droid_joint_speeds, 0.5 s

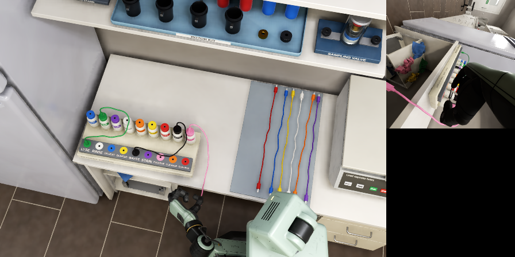R joints -91 -19 137 -63 -80 -21, 303 285 835, 89 -25 -39, 27 96 -1, 24, tips 22 25 130, 23 83 131, 7 53 89, -14 48 80. Torso joints 497. Base. Camera -177 210 2530, 41 4 -91, 6 -100 -2

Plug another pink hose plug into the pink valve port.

[-0.02, -0.07, -0.34, 0.09, -0.08, 0.49, 0.84, -0.001, 0.009, 0.000, 0.000, -0.002, 0.000, 0.001, -0.002, 0.000, 0.000, -0.001, -0.002, 0.000, 0.000, 0.000, 0.000]
